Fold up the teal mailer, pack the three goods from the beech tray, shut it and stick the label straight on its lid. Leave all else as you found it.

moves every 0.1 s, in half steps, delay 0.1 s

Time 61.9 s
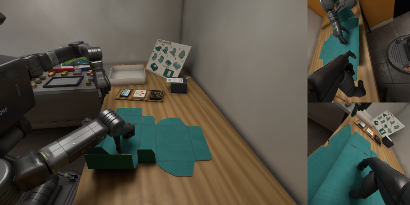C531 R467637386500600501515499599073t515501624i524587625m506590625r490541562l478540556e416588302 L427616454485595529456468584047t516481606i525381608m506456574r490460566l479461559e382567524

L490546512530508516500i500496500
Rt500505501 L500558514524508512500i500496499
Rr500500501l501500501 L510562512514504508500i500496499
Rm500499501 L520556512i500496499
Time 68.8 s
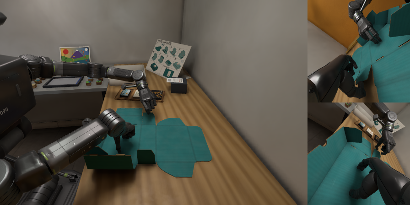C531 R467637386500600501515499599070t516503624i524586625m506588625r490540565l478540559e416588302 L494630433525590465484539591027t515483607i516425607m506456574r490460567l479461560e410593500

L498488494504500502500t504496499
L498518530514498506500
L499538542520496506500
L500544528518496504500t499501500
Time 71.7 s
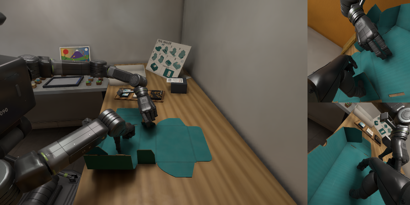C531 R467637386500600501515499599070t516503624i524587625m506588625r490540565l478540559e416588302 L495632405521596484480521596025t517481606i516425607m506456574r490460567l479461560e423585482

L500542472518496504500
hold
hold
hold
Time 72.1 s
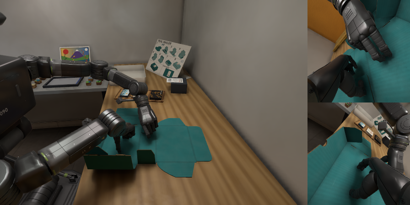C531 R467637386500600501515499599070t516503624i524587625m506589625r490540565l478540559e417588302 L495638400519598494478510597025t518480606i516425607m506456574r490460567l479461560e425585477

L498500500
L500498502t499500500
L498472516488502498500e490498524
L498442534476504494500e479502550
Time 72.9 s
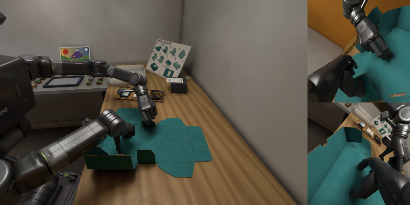C531 R467637386500600501515499599070t516503624i524587625m506589625r490540565l478540559e416588302 L495625411524593472483533593025t516481606i516425607m506456574r490460567l479461560e417588492

L491456580498508500500
L479468588506512502500
L469482592512516506500e475478538
L457494593514516508500e473476540
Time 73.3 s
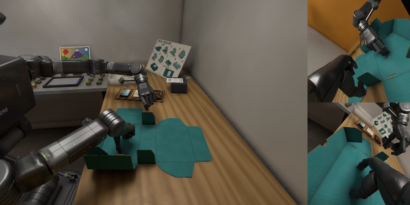C531 R467637386500600501515499599070t516503624i524587625m506589625r490540565l478540559e416588302 L492618427522593469489534594025t516481606i516425607m506456574r490460567l479461560e412585500

L447510585516514512500
L439520579516512516500
L435526575518512520500
L435528573516512520500
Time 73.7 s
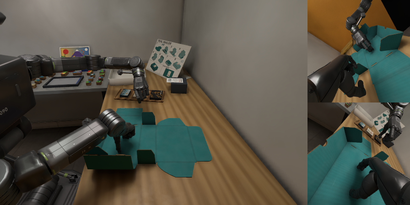C531 R467637386500600501515499599070t516503624i524587625m506589625r490540565l478540559e416588302 L481620445511597478495523597025t516481606i516425607m506456574r490460567l479461560e405583508

L441540563514510516500
L447554551510508512500
L456568531e470512522
L466574512502502504500
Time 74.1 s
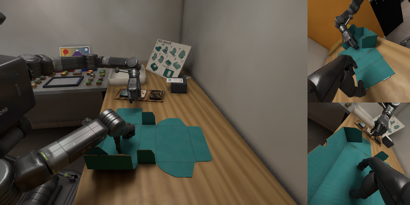C531 R467637386500600501515499599070t516503624i524587625m506588625r490540565l478540559e416588302 L469629458500599486500514599025t516481606i516425607m506456574r490460567l479461560e399584513

L480552500
L492522498
hold
hold
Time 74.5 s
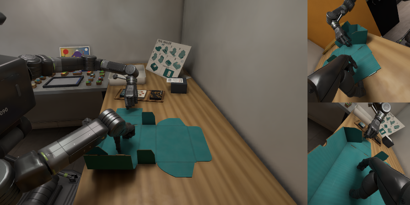C531 R467637386500600501515499599070t516503624i524587625m506588625r490540565l478540559e416588302 L465638458500599486500514599025t516481606i516425607m506456574r490460567l479461560e397586514

L504514494498500500500
L506526490498502500500
L504524482
L502504478498500500500
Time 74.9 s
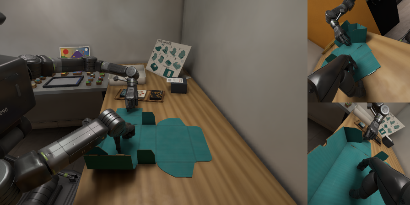C531 R467637386500600501515499599070t516503624i524587625m506588625r490540565l478540559e416588302 L466641457500599485501515599025t516481606i516425607m506456574r490460567l479461560e399588513

L498490482486500500500t502500500
L498476490474500500500
L498460490466500500500t502498500
L498450484466500500500
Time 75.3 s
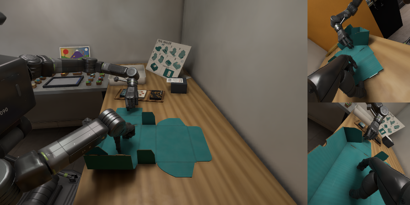C531 R467637386500600501515499599070t516502624i524586625m506588625r490540565l478540559e416588302 L466638455499596472500528596027t518483607i516425607m506456574r490460567l479461560e397590513

L498448474470502500500
L498452464480502500500t500495498e502494500
L497460452498502500500
L497470450512500500500t499494498
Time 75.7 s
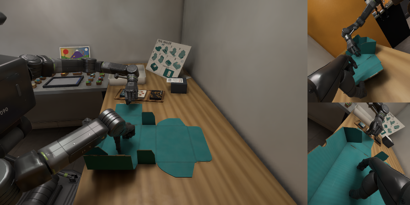C531 R467637386500600501515499599070t516502624i524586625m506588625r490540565l478540559e416588302 L466627451500592460501540592027t519482606i516425607m506456574r490460567l479461560e397588514

L498484480512502500500
L498498520
L501516544t498499500
L501530546500500500500t499502501
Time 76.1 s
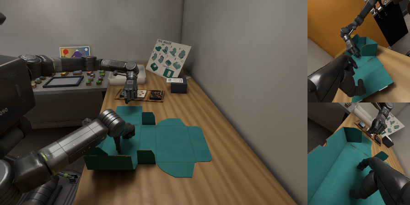C531 R467637386500600501515499599070t516503624i524587625m506590625r490540565l478540559e416588302 L466626453500594465502535594022t517478605i516425607m506456574r490460567l479461560e397587514

L500542528508500502500
L500546512514500500500t500502501
L500548502518500500500
L498546502516500500500
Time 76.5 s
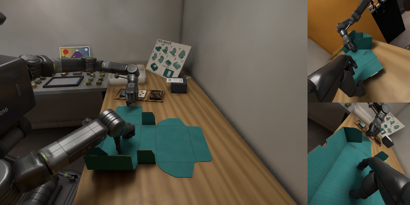C531 R467637386500600501515499599070t516503624i524587625m506589625r490540565l478540559e416588302 L466636457499596472501528596024t516480606i516425607m506456574r490460567l479461560e397589513

L498530502512500500500
hold
hold
hold
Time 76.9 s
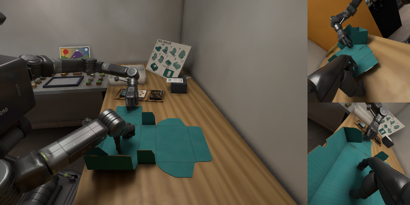C531 R467637386500600501515499599070t516503624i524587625m506589625r490540565l478540559e416588302 L466640458499597477501523597024t516480606i516425607m506456574r490460567l479461560e397590513

L500500470498498500500t501496500i501505500e506498496
L499498444494498500500e508500494
L497490448488500500500i500505500
L500482480484500500500t500497500i500505500
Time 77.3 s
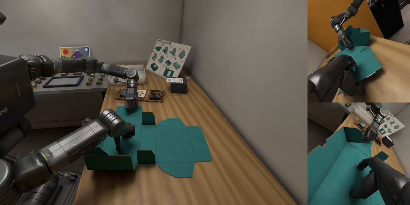C531 R467637386500600501515499599070t516503624i524587625m506589625r490540565l478540559e417588302 L466640450499596474501527596019t517477606i517430607m506456574r490460567l479461560e399590512

L500478500486498498500t499502500i500505500
L498484504488500498500i500505500
L498486502490500500500i501505500
L500490502490500500500i501505500
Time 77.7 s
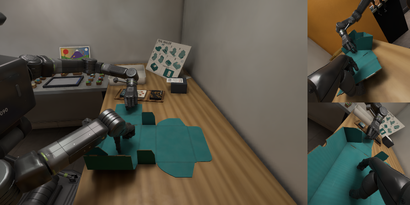C531 R467637386500600501515499599070t516502624i524586625m506589625r490540565l478540559e416588302 L466636450500594465501535594018t516479606i518436608m506456574r490460567l479461560e397591513

L500490502490500500500i500505500
L500490504490500500500i500505500
L500488502490500500500i500505500
L500490502492500500500i500505500
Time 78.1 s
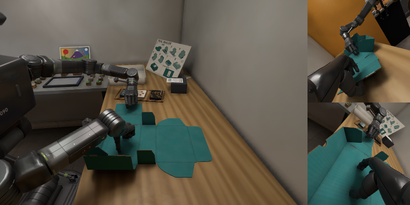C531 R467637386500600501515499599070t516502624i524586625m506589625r490540565l478540559e417588302 L466634451500591458501542591015t516479606i518442608m506456574r490460567l479461560e397592513

L500490500494500500500i501505500
L500492500i501505500
L500492498t500499500i500501500
L500488496502500500500t501496499i500502498m500500499r500500499l500500499
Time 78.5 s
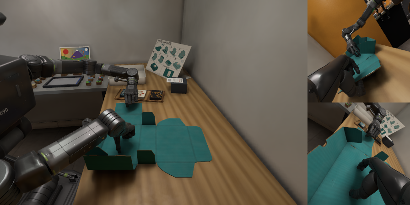C531 R467637386500600501515499599070t516502624i524586625m506589625r490540565l478540559e417588302 L466633451500590456501544590012t516479607i519447608m506456574r490460567l479461560e396592513

L500480486514500500500t501492498i501505496m500500497r500500497l500500497
L500472474528500502500t501488497i502509494
L500470468534500500500m500500497r500500497
L500476466536500499500t501490497i501508497m500500497r500500497l501500498
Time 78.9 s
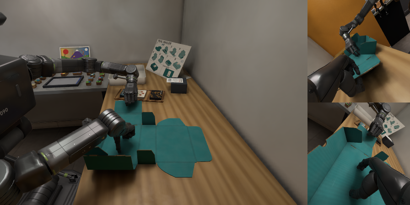C531 R467637386500600501515499599070t516502624i524586625m506589625r490540565l478540559e416588302 L466629448500595470501530595000t517469605i520452604m507457571r490460563l479461557e399587513

L500484468536500499500t501491497i501508497m500500497r500500497l501499498e526462486
L500490470536500499500t501491496i502510495m500500497r500500497l501499498
L500494472536500499500i502511493m500500497r500500497l500500498
L500498470536500501500m500500497l500500498
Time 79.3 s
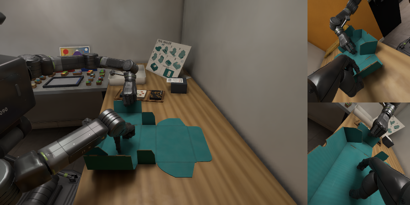C531 R467637386500600501515499599070t516502624i524586625m506589625r490540565l478540559e416588302 L466627443500600494501506600000t518466606i520452606m507456568r490460560l479460554e404581510

L500498468536500501500m500500497r500499497l500500498
L500500468536500499500
L500502468536500499500m500500497l500499498
L500504468536500499500
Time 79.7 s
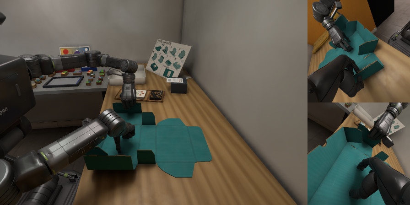C531 R467637386500600501515499599070t516502624i524586625m506589625r490540565l478540559e416588302 L466627439500598519501481598000t518467607i520453607m506454566r490459557l479460552e411576503

L500506468536500499500t500492494m500500498r499499499
L500504468534500500500e535474451
L500482466522500500500m500501499r500499499l500499500e529470458
L499456460510500500500
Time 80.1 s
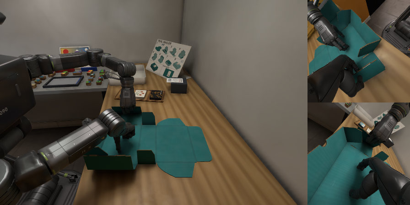C531 R467637386500600501515499599070t516502624i524586625m506589625r490540565l478540559e416588302 L466626434500592540501460592000t518467608i520453607m507454564r490458557l478459551e418571494

L499446454
L499448450498500500500i503511490r500499499
L499456444492500502500
L499466438488500502500
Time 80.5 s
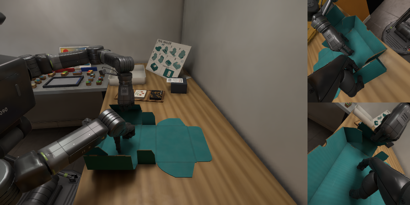C531 R467637386500600501515499599070t516503624i524587625m506589625r490540565l478540559e416588302 L466616425501592540500460592000t518467608i520452607m507455563r490458556l478458551e421566488

L499482434484500502500
L499494434482502500500
L499502456
L500504482492500502500e502502496
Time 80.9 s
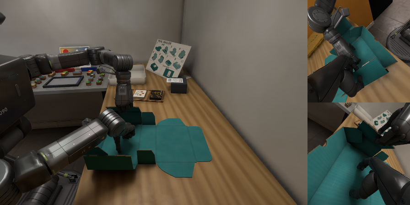C531 R467637386500600501515499599070t516503624i524587625m506589625r490540565l478540559e416588302 L466613413501595532500468595000t518467607i519451608m507455563r490457556l478458551e424567483

hold
hold
hold
L500502522494500502500t500496498i502507495
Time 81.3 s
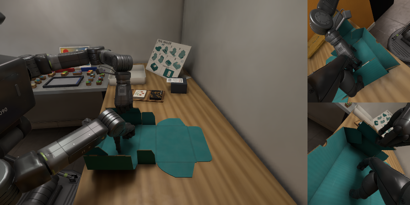C531 R467637386500600501515499599070t516503624i524587625m506589625r490540565l478540559e416588302 L466613413501595531500469595000t518467607i519451608m507455563r490457556l478458551e424566483

L501500544490500502500t501500500i500501500
L501498560486500502500t500501500i500499500
L501494560484502500500t500502500i500499500
L499492556484500500500t500503500i500498500m500499500
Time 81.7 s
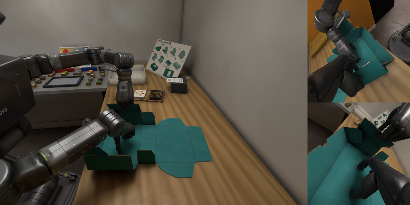C531 R467637386500600501515499599070t516503624i524587625m506589625r490540565l478540559e416588302 L466613422501597524500476597000t518468607i519450608m507455563r490457556l478458551e419569492

L499488548480500500500t500504501i500497501
L499474540476500502500t499507499i498488500m500500503r500500503l501502502
L502456532472500500500t498510500i497482500m500501506r500501503l500501503e475500536
L522446516476500498500t497515503i497480499r500502507l501502506
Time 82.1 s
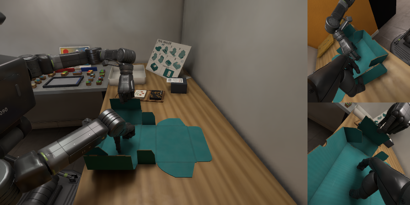C531 R467637386500600501515499599070t516503624i524587625m506589625r490540565l478540559e416588302 L466608430500600508500492600014t518476607i518439609m507455566r490458558l479459553e413571501

L548450503482498496500t498510501m500500506r500501504l500501504
L578460489490498494500t499504499m500501505
L592480483496496490500t500498497m500501505r500500502l500500502
L594506475500498490500t501496498
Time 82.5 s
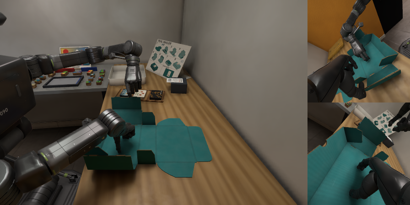C531 R467637386500600501515499599070t516503624i524587625m506589625r490540565l478540559e417588302 L480600429504600499499501600028t516484608i516426608m507456573r490459562l478460557e418569494

L588530473502500488500e543502425
L576556471502504490500r500500502l500500501e535512427
L564564473502504490500t500499500
L538550481
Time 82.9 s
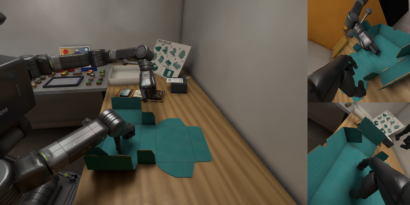C531 R467637386500600501515499599070t516503624i524587625m506589625r490540565l478540559e416588302 L496609424510599499500501600025t517481607i516426608m507456574r490459565l478460559e425571479

Lr500501501l501500501
L500500500500500498500
hold
hold
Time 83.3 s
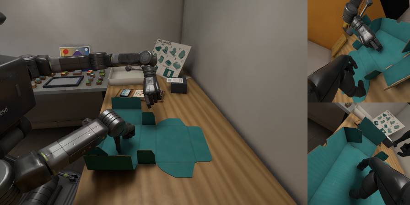C531 R467637386500600501515499599070t516503624i524587625m506589625r490540565l478540559e416588302 L498611423512599500501500600025t516481607i516426608m507456574r490460566l479460560e426572478

hold
hold
L498502500
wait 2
L500498500
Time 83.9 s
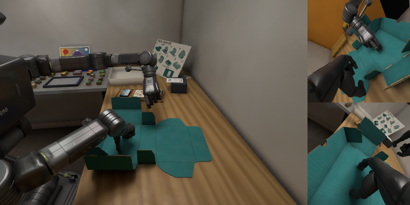C531 R467637386500600501515499599070t516503624i524587625m506589625r490540565l478540559e416588302 L498612423512599500501500600025t516481607i516426608m507456574r490460566l479460560e426573478

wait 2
Lt500500501i500499502m500500501
Lt501504508i500492510m499499512
Lt503514515i503481516m498491532
Lt498525515i503473513m499462546
Lt498526508i505480506m500441537
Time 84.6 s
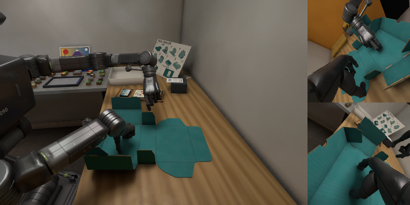C531 R467637386500600501515499599070t516503624i524587625m506589625r490540565l478540559e416588302 L498612423512599500501500600053t518494621i518406624m505447607r490460566l479460560e426573478

Lt500517502i505492501m502455519
Lt500507500i505496500m502473503
Lt499503500m501488500
hold
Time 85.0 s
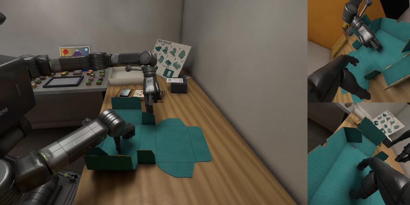C531 R467637386500600501515499599070t516503624i524587625m506589625r490540565l478540559e416588302 L498612423512599500501500600096t516511623i524395624m507398625r490460566l479460560e426573478

hold
hold
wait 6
R498496500500500496500 Lt500494501i500506501m500502499
R502474502498500492500 Lt500488501i500512501m500508499
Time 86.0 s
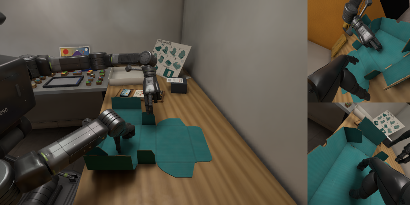C531 R467637386501600501515499599070t516503624i524587625m506589625r490540565l478540559e416588302 L498612423512599500501500600096t515511623i524396625m507394625r490460566l479460560e426573478

R508464508496500480500 Lt500484501i500515501m500512500
R512468512492500472500t499500501i500501500r500500501e506468500 Lt500487500i500512500m500513500
R514484514490500466500 Lt500488500i500512500m500513500
R518490514488500466500 Lt500487500i500512500m500512500
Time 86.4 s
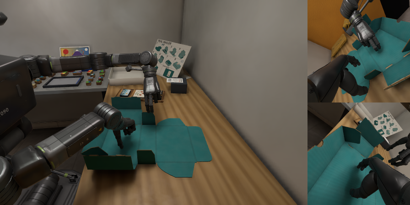C531 R471632388517598495515502599070t515504625i524589626m506589625r490540566l479540559e417583302 L498612423512599500501500600068t515493624i524413625m507409625r490460566l479460560e426573478

R518494514488500466500 Lt500484500i500512500m500512500
R518498514490500466500 Lt500487500i500512500m500512500
R516508514490500468500 Lt500490500i500512500m500512500
R514520512492500472500 Lt500491500i500511500m500512500
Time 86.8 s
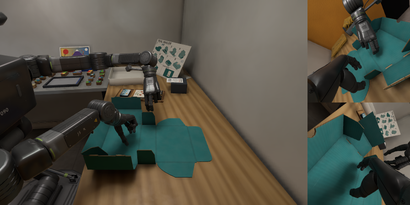C531 R476632390539591488516506599070t515505625i524589626m506589625r490540566l479540559e418581303 L498612423512599500501500600036t515477624i524428625m506424625r490460566l479460560e426573478

R508532506494500482500 Lt500496500i500506500m500511500
R502538502 Lt500497500i500504500m500505500
R498526500 Lt499500500i500501500
Lt500495499i499504499m500501499l500500499
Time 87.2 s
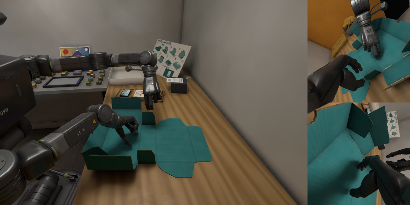C531 R477635392547587487516506599069t515505625i522587625m506589625r490540566l479540559e418584305 L497612423512599500501500600024t515473624i524435626m506433625r490460566l479460560e426573478

Ri502503500 Lt500498500i500501500m500502500l500501500
R500518494496500502500i503504500 Lt501495499i499503500m500502500
R500518494i503505500 Lt501490497i499505499m500505499r500500498l500500498
Ri504505500 L498502500t500501500i500499500m500501500r499500500l500499500
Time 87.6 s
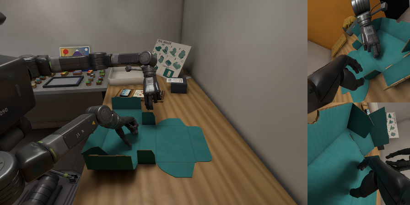C531 R477636392548587488515505599069t515505625i522587625m506589625r490540566l479540559e418585304 L498612423512599500501500600015t516467623i523439625m506436625r491460566l479461559e426573478

Ri504506500 L498518498l500500501
Ri505506500 L498538498m500498501
L500550498500500498500
Ri505507500 L500552498
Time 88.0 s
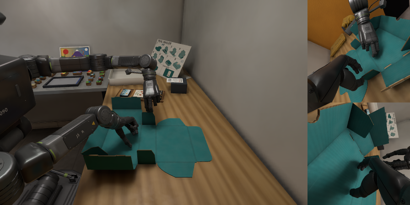C531 R477636391548587488515505599069t515505625i523587625m506589625r490540566l479540559e418585304 L497619422512599500501500600020t515470624i524436625m506436625r490460566l479461560e426576478

L498548498
L498546498
Ri505508500 L498530500500502500500
hold
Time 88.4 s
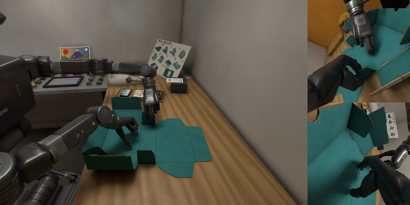C531 R477636391548587488516505599069t515505625i523587625m506589625r490540566l479540559e418585304 L497628422513599500501500600020t515471624i524436625m506436625r490460566l479461560e425581478

hold
Ri505509500
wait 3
Ri505509500 L500498502
Ri506510500
hold
hold
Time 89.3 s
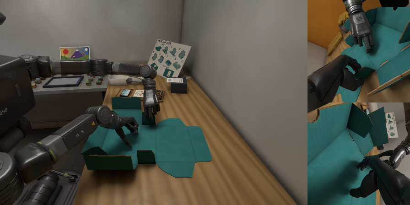C531 R477635391548587488516504599069t515505625i524588626m506589625r490540566l479540559e418585304 L497627422513599500502500600020t515471624i524436625m506436625r490460566l479461560e425581478

Ri505511498
hold
Lt500495500i500505500m500505500
hold
Ri505511498 Li500505500m500505500
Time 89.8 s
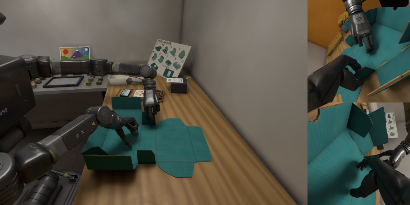C531 R477635391548587488516504599070t515505625i524589626m506589625r490540566l479540559e418585304 L497627422513599500502500600016t515469624i524438625m507438625r490460566l479461560e425581478

Lt500496500i500505500m500505500
Li500505500m500505500
Ri505510499 Lt500497500i500505500m500505500
Lt500496500i500506500m500505500
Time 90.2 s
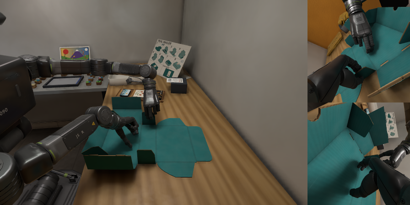C531 R478635391548587488516505599070t515505625i524590625m506589625r490540566l479540559e418585304 L497627422513599500502500600005t515464624i524444626m507444625r490460566l479461560e425581478

Lt500496500m500505500
Lt499500500i500502500m500501500
Lt500494498i499503498m499502498r500499499l500500499
Lt501487495i498505497m499504497r500500497l501500497
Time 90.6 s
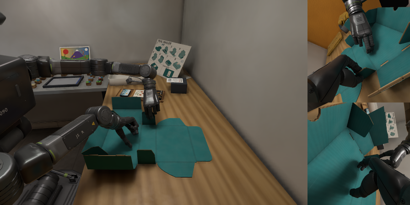C531 R478635391548587488516505599070t515504625i524590625m506589625r490540566l479540559e418585304 L497627422513599500502500600001t515464625i524448626m507447626r490460566l479461560e425581478

Ri505509500 Lt502484494i498507497m499506497
Li498507497m500506497r500500497l501499497
Li498508497m500507497r500500497l501499497
Ri504509499
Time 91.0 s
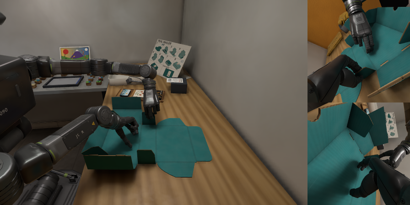C531 R477635391548587488516504599070t515504625i524589626m506589625r490540566l479540559e418585304 L497628422513599500502500600000t515461624i524448625m506448625r490460563l479461556e425581478

Lr500500497l500500498
Lr500499497l500500498
hold
L490492500500500494500r500499498l500499498
L476482500500500486500e479492552
